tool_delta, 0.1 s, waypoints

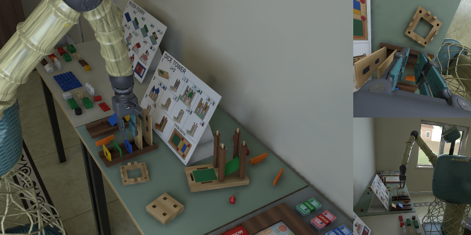R -195 992 1304, 1 100 0, -89 1 -45, 24. Base. Camera 1140, -1 58 81, 100 2 0

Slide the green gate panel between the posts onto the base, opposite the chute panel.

R460529535499500499500 B500500500
